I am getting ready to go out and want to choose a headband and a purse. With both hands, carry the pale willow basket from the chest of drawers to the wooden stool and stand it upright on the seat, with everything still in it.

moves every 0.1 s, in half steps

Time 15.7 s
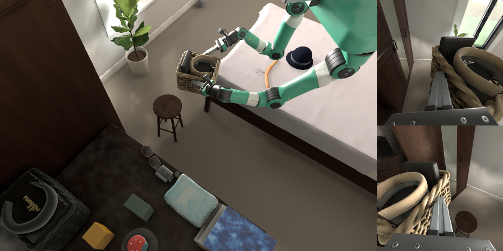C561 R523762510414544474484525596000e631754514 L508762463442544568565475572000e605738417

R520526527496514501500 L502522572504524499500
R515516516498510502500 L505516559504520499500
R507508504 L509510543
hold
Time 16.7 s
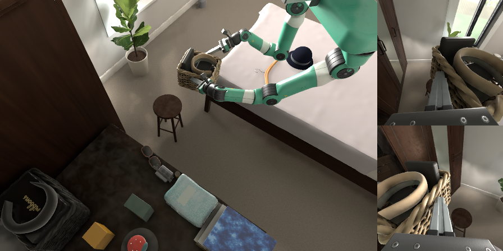C561 R526766515412544482492524597000e637754512 L508765470447544573571475566000e600734419

B514527466
R492496482 L507496516 B517533458
B514528464
B507516479
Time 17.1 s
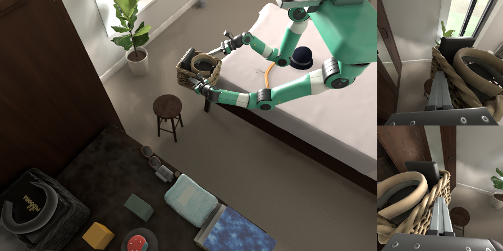C561 R528766514411544491502525597000e639754500 L505765470455544578577475559000e592734411

B505511485
B509518476
B515529462
B517532460
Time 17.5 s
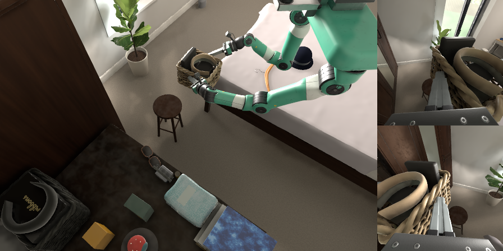C561 R530766514410544497509524597000e639754491 L504765472461544581581475553000e586734407

B512523471
hold
hold
B500497502
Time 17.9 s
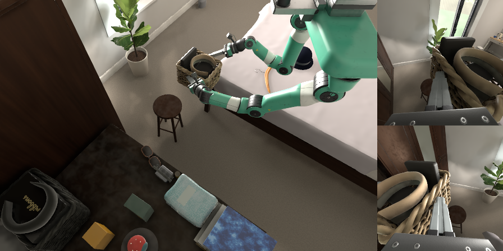C561 R531766513410544502514524596000e638754485 L503765473465544583584475549000e582734403

B502497501
B503498500
B503498500
B504498500
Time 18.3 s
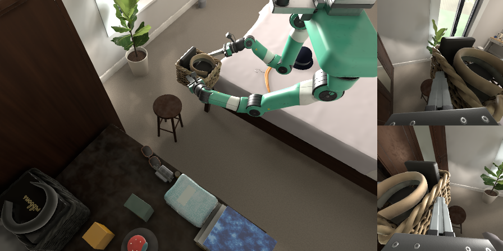C561 R530766514410544502514524596000e638754486 L502765473465544583584475549000e581734404

B505497500
B505497500
B505496500
B506496500
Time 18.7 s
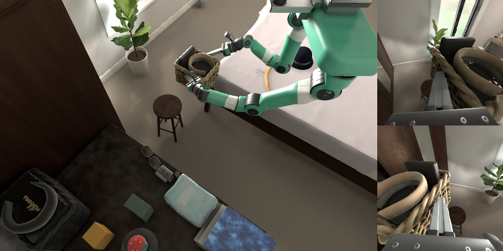C561 R528766515410544502514524596000e636754487 L500765475465544583584475549000e579734405

B507495500
B508495500
B508495500
B508495500
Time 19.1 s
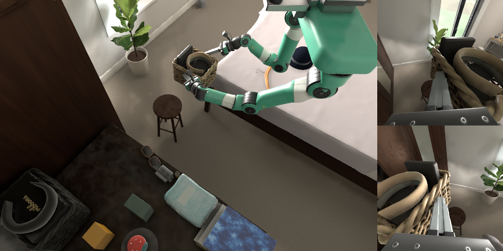C561 R525766517410544502514524596000e632754490 L496765477465544583584475549000e576734407

B508494500
B508494500
B509494500
B509494500
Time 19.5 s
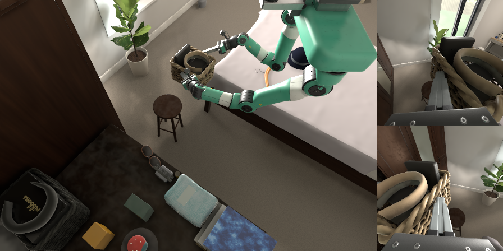C561 R522766520410544502514524596000e629754492 L493765479465544583584475549000e572734410

B510494500
B509494500
B509494500
B509493500
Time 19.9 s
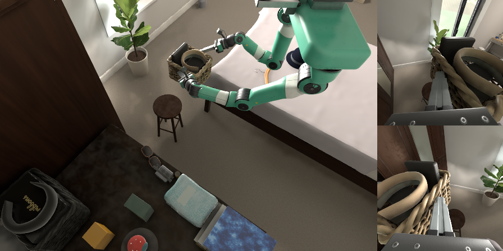C561 R518766522410544502514524596000e625754495 L490765481465544583584475549000e568734412

B510493500
B510493500
B509494500
B509494500
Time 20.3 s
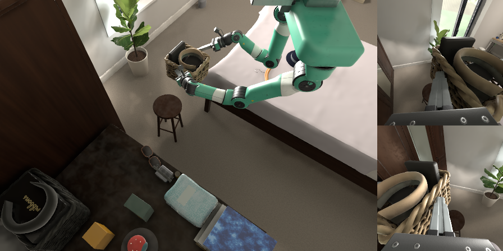C561 R514766525410544502514524596000e621754497 L486765484465544583584475549000e564734415

B509494500
B509494500
B508495500
B507495500
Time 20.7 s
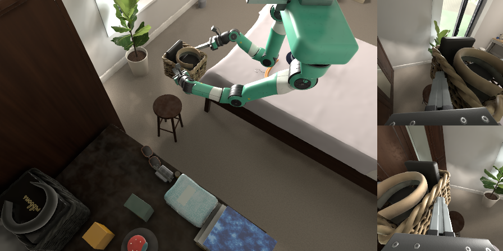C561 R510766527410544502514524596000e618754500 L482765487465544583584475549000e561734418

B507495500
B507495500
B506496500
B506496500
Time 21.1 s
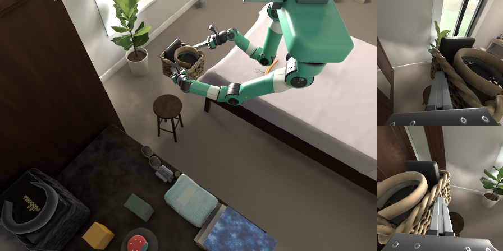C561 R507766529410544502514524596000e615754502 L479765489465544583584475549000e558734420

B505497500
B505497500
B504497500
B503497500
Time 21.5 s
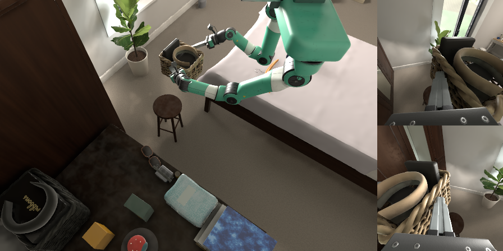C561 R505766531410544502514524596000e613754503 L477765490465544583584475549000e556734421

B503498500
hold
B501499500
hold
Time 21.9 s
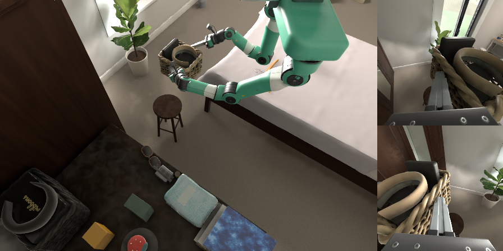C561 R504766531410544502514524596000e612754504 L476765491465544583584475549000e555734422

B505497500
B516490500
B530480500
B540472500
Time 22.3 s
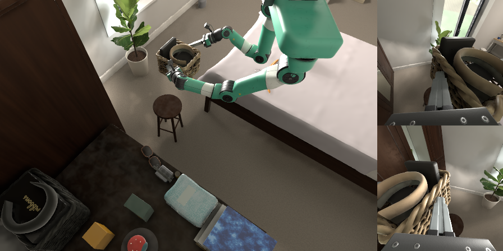C561 R499766535410544502514525596000e606754508 L471765495465544583584475549000e549734426

B545469500
B544471500
B537475500
B525483500
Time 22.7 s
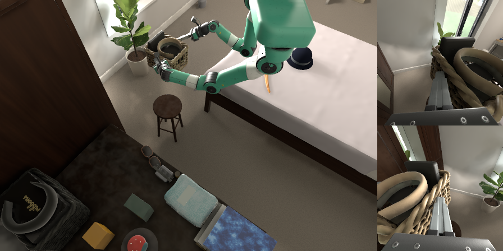C561 R481765548410544502514524596000e589754520 L452765507465544583584475549000e532734438

B511492500
hold
hold
hold
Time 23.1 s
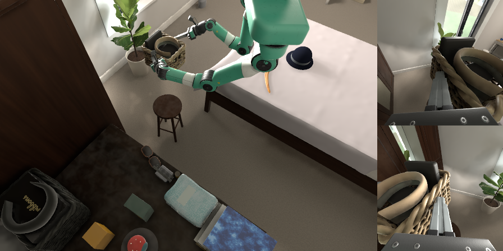C561 R478766549410544502514524596000e586754522 L450765509465544583584475549000e529734440

hold
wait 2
R491498488 L512500517
R491504488e498510502 L512506517e499506506
R491514488e497518503 L512514517e499516506
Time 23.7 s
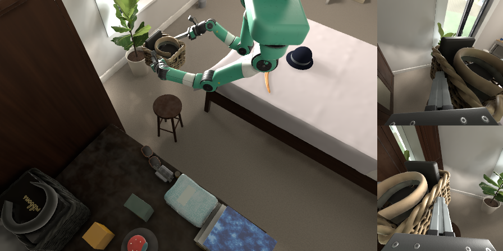C561 R478766549410544502514524596000e586754522 L450766509465544583584475549000e529734440

R491522488e495530503 L512522519e499526506
R491528488e495536503 L512530519e499532506
R489536487e495544503 L512538519e497540505
R489544487e495550503 L512546517e497546505
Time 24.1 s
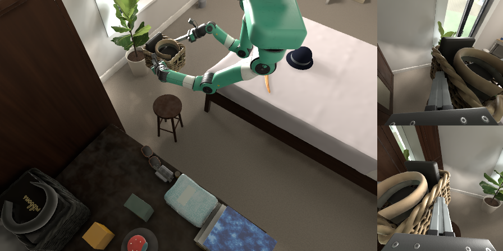C561 R478771549410544502514524596000e586760522 L450771509465544583584475549000e529739440

R489552487e498554502 L511554517e497550505
R491558488e500554502 L512560517e497550505
R491558488e500554500 L512558519e497548505
R491554488e500552502 L512556519e497548505
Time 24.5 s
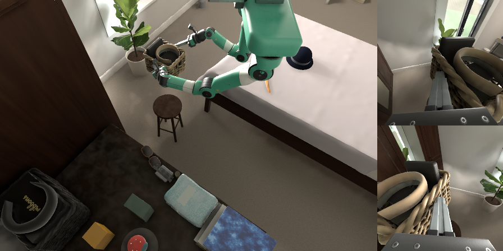C561 R478782549410544502514524596000e586769522 L450781509465544583584475549000e529748440

R491550488e498552502 L510550519e497548505
R491546488e498552502 L510548519e497550505
R491548486e497554503 L512548517e499550506
R491548488e497554503 L512550517e499550506
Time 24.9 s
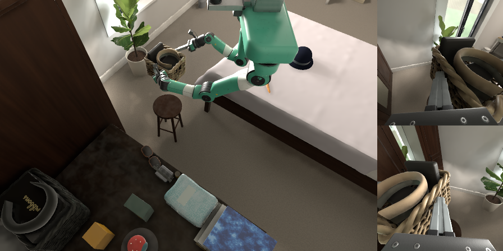C561 R478791549410544502514524596000e586777522 L450790509465544583584475549000e529757440

R491546488e495554503 L512548517e499550506
R489548487e495554503 L510550519e497550505
R489548487e495554503 L510550519e497550505
R489548487e495554503 L510550519e499550506
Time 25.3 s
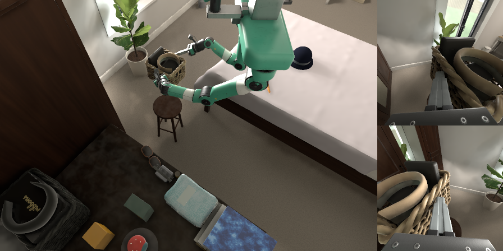C561 R478800549410544502514524596000e586786522 L450800509465544583584475549000e529766440

R491546488e495554503 L512548517e499550504
R491546488e495554503 L512546517e499550504
R491548488e498554502 L512550517e499550506
R491548488e497554503 L512550519e499550506
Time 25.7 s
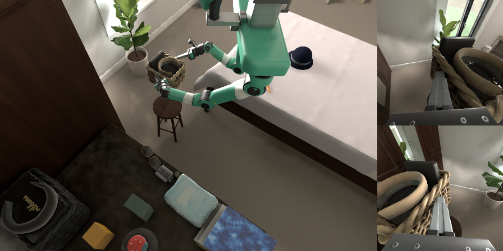C561 R478808549410544502514524596000e586795522 L450807509465544583584475549000e529775440

R491548488e495554503 L512550519e499550506
R491546488e495554503 L512548519e499550506
R489550487e495554503 L512550517e499550506
R489548487e495554503 L512550517e497550505
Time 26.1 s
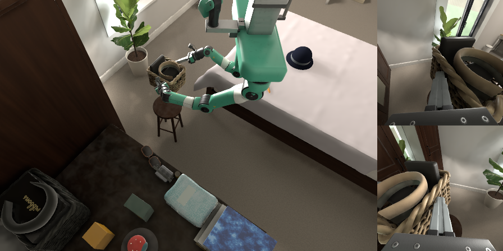C561 R479817549410544502514524596000e586804522 L450816509465544583584475549000e529784440

R489548487e495554503 L511550517e497550505
R491546488e495554503 L510548519e497550505
R491548488e495554503 L510550519e497550505
R491548488e495554503 L512548519e499550506
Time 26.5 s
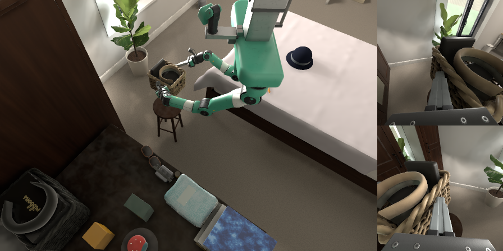C561 R478827549410544502514524596000e586813522 L450826509465544583584475549000e529793440

R491548488e497554503 L512550517e499550506
R489546487e495554503 L512548517e499550506
R489548487e495554503 L512550517e499550506
R489548487e495554503 L510550519e499550506
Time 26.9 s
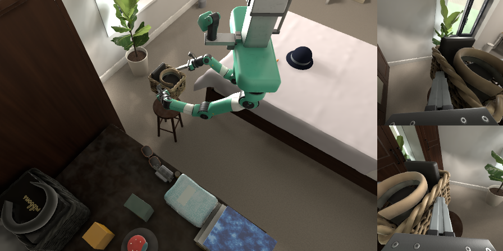C561 R478836549410544502514524596000e586822522 L450835509465544583584475549000e529802440

R491548488e495554503 L512550519e499550506
R491546488e495554503 L512548519e499550506
R491548488e498554502 L512548519e499550506
R491550488e497554503 L512550519e497550505
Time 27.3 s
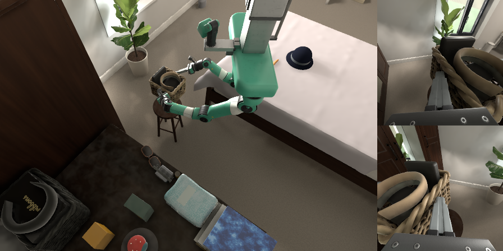C561 R478845549410544502514524596000e586831522 L450844509465544583584475549000e529811440

R489550487e495554503 L510550519e497550505
R489548487e495554503 L511550517e497550505
R489546487e495554503 L511548517e499550506
R491546488e495554503 L512548517e499550504
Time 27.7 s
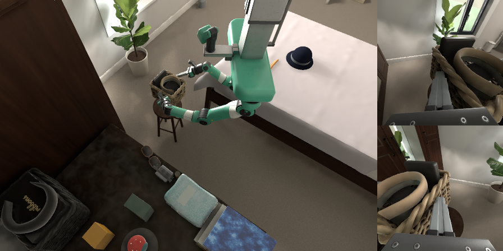C561 R478854549410544502514524596000e586840522 L450854509465544583584475549000e529820440

R491546488e495554503 L512548519e499550506
R491542488e495554503 L512544519e499552506
R489536487e493554505 L512538519e499552506
R489528487e493546505 L510530519e499542504
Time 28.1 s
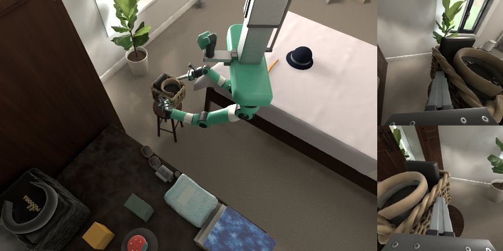C561 R479862549410544502514524596000e586850522 L450862509465544583584475549000e529829440

R489520487e493532503 L512522517e499530504
R489512487e495518503 L512514519e499516506
hold
hold
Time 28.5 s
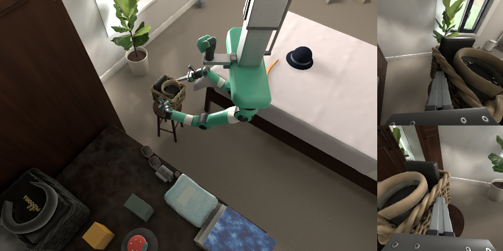C561 R478866549410544502514524596000e586854522 L450865509465544583584475549000e529834440

R491496488
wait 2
L512498517
R489504487e495510503 L512504517e499506506
R489518487e495522503 L512518517e499518506
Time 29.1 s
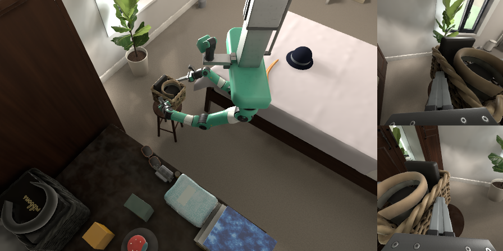C561 R478866549410544502514524596000e586854522 L450866509465544583584475549000e529834440

R489534487e495538503 L511536517e497534505
R491548488e498548502 L512550519e497544505
R491558488e500554500 L510560519e497548505
R491560488e500554500 L512560519e497550505
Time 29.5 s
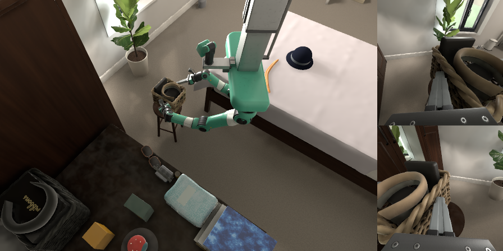C561 R478875549410544502514524596000e586861522 L450875509465544583584475549000e529841440

R491556488e498554502 L512556517e497550505
R489550487e498554502 L512550517e499550506
R489548487e495552503 L510550519e499550506
R489546487e495554503 L510550519e497550505
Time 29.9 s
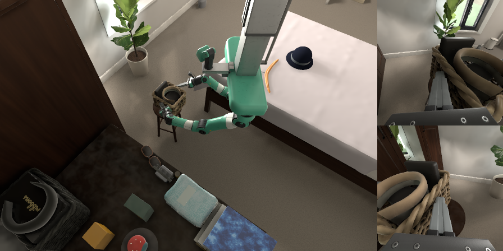C561 R478885549410544502514524596000e586870522 L450884509465544583584475549000e529850440

R491546488e495554503 L510548519e497550505
R491546488e495554503 L512548519e499550506
R491546488e495554503 L512548519e499550506
R489548487e495554503 L512550519e499550506
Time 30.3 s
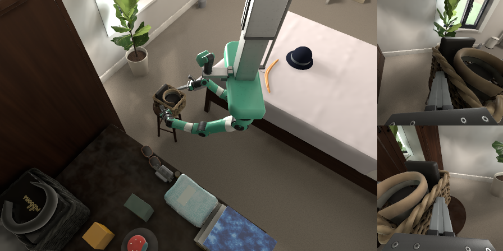C561 R479893549410544502514524596000e586879522 L450892509465544583584475549000e529859440

R489546487e495554503 L512548517e499550506
R489540487e495552503 L511540517e499550504
R489526487e493546505 L511528517e499542504
L510512519
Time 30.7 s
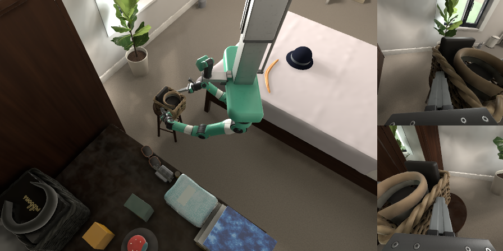C561 R479901549410544502514524596000e586888522 L450900509465544583584475549000e529867440

hold
hold
hold
hold
R482498496497490503500 L511498523502502498500
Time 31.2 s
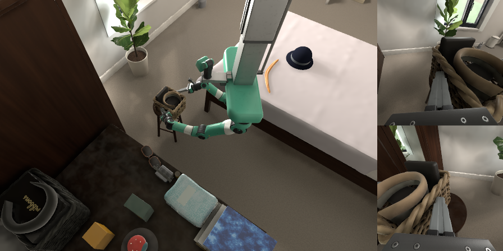C561 R478901549410544502514524596000e586889522 L450900509465544583584475549000e529869440

R474498506497486503500 L508500528504498499500
R463502520497480503500 L504504538504490499500
R450504532497474503500 L500506545504484499500
R436512545496466501500 L498512555502476498500
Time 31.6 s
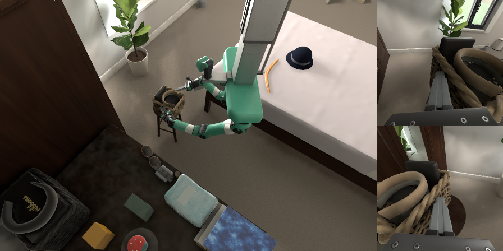C561 R473902555411544493505525597000e579889525 L449902512457544579579475556000e531870441

R428514553498460502500 L498516561502470498500
R428520553497460503500 L498524563504470499500
R434524546497462503500 L500528562504474499500
R450534532495470503500 L502534552504480499500
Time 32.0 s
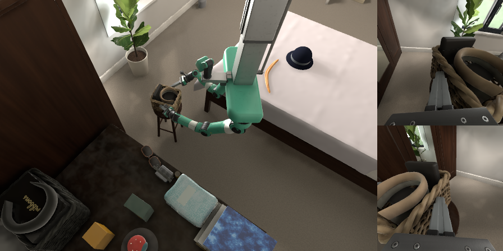C561 R463906566413544476485525596000e563886540 L447907519443544569566475571000e536872447

R462536516496476501500 L503534542504486499500
R475536502 L503532533
R481530494498488500500 L506526526504498501500
R489520487 L505514522
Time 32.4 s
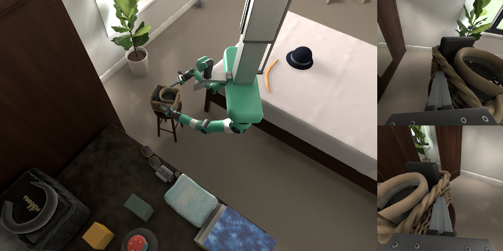C561 R459912569415544470479524595000e556882547 L447913522438544565561475575000e536870451

hold
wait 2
L506492518
hold
R496502483 L506494518
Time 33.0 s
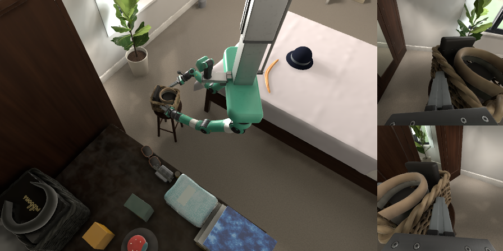C561 R459913570416544470479524595000e556882548 L447914522438544565561475575000e535870451

R494506482 L506498518
R494510482 L506502518
R494512482 L506506518
R496514483 L506506518
